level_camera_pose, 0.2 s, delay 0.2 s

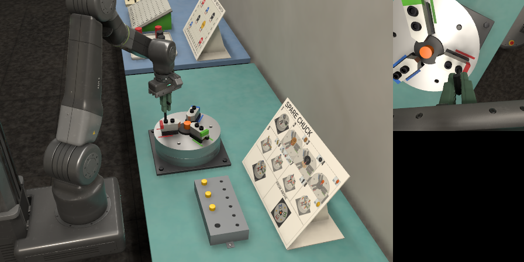R -113 848 1319, 0 100 0, -76 0 -65, 8. Base. Camera 1051, 0 59 81, 100 0 0
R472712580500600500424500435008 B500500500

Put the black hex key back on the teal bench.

R472710580500600500427500431000
